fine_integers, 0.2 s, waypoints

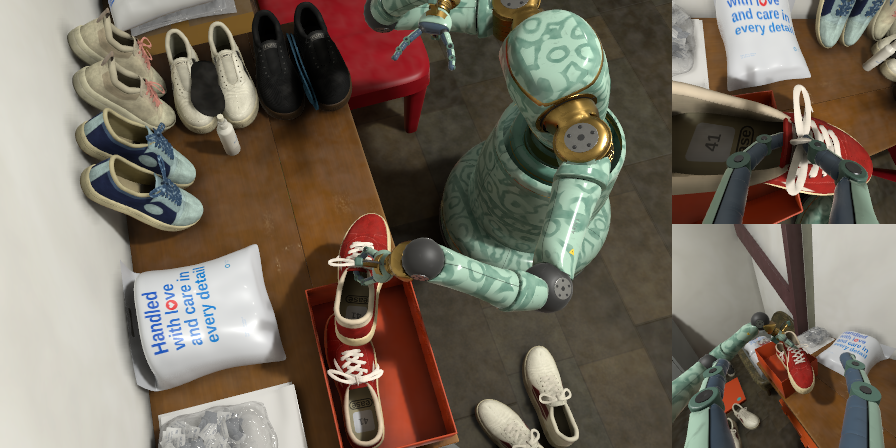R 382 2 431, 54 83 -14, 83 -56 -10, 83, tips 0 -50 96, 0 49 97. L 576 265 226, 55 -32 -77, -33 -93 16, 7, tips 0 16 96, 0 -2 95. Camera 655 619 1250, -6 -41 -91, -97 25 -5
38214,174,43094,-17730,-8443,-14552,8320,0,-4950,9645,0,4899,9687,57642,26461,22632,27080,-3821,9169,686,0,1591,9566,0,-185,9536

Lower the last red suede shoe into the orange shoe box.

38213,157,43094,-17736,-8440,-14550,8320,0,-4950,9645,0,4898,9687,56477,31311,23008,27790,-2135,9379,3,0,-1492,7376,0,3217,5440
